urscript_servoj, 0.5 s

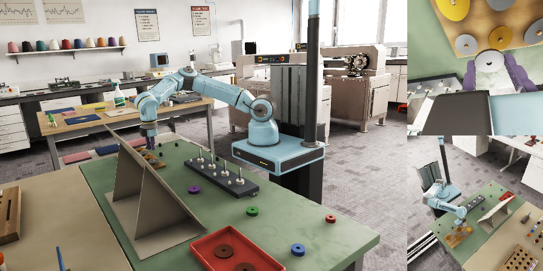R joints -126 -66 -104 94 -93 91 7, 591 -133 88, 0 -1 -100, 0 -100 1, 47. Torso joints 525. Base. Camera 1000 1001 481, -49 -82 -29, -84 53 -8
servoj([-2.1969, -1.1490, -1.8101, 1.6451, -1.6289, 1.5870, 0.1305])
rq_move(90)
set_torso([0.525])
set_base([0.000, 0.000, 0.0000])

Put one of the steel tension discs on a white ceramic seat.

servoj([-2.2834, -1.1076, -1.7136, 1.8789, -1.6241, 1.5725, 0.4716])
rq_move(124)
